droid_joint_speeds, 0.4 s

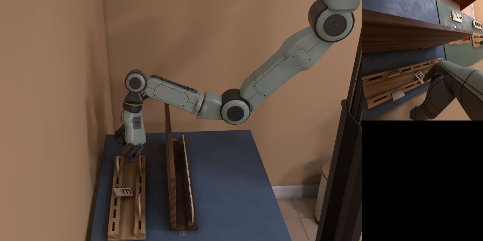R joints 6 36 75 16 -102 -131, 734 -45 157, 53 -26 -81, -40 76 -51, 58, tips 20 3 149, 20 109 151, 8 52 90, -14 48 80. Torso joints 765. Camera 616 1314 1060, -6 -86 -50, -100 6 0

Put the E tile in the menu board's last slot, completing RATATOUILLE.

[0.04, 0.11, -0.75, 0.80, 0.45, 0.27, 0.67, 0.003, 0.034, -0.038, 0.000, -0.027, -0.010, 0.000, 0.000, 0.000, 0.000, 0.000, 0.000, 0.000]
